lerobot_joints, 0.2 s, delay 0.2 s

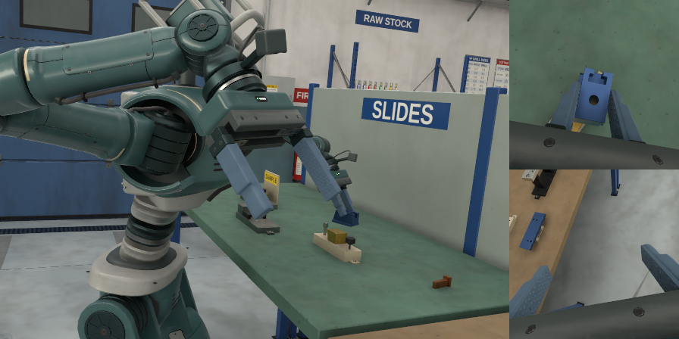R joints 73 125 -48 128 -93 72 44, 304 -534 350, 58 -36 -73, -55 -84 -3, 110. L joints 21 101 -37 119 -79 37 -17, 414 373 135, 47 -32 -82, -57 -82 0, 34. Torso joints 440. Base. Camera 324 -1031 451, -13 98 -15, 99 14 7
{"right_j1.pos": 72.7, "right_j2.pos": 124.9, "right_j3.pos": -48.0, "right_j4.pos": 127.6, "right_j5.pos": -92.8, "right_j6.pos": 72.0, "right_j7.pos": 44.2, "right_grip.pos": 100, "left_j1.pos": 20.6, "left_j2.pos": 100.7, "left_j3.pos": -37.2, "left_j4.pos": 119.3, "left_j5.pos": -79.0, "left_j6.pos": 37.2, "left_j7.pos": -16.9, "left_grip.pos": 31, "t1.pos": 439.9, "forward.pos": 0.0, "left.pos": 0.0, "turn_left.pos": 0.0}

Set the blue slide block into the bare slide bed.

{"right_j1.pos": 72.7, "right_j2.pos": 125.0, "right_j3.pos": -48.2, "right_j4.pos": 127.6, "right_j5.pos": -92.7, "right_j6.pos": 71.9, "right_j7.pos": 44.1, "right_grip.pos": 100, "left_j1.pos": 18.3, "left_j2.pos": 113.4, "left_j3.pos": -42.9, "left_j4.pos": 125.4, "left_j5.pos": -96.8, "left_j6.pos": 25.1, "left_j7.pos": 20.3, "left_grip.pos": 0, "t1.pos": 440.0, "forward.pos": 0.0, "left.pos": 0.0, "turn_left.pos": 0.0}
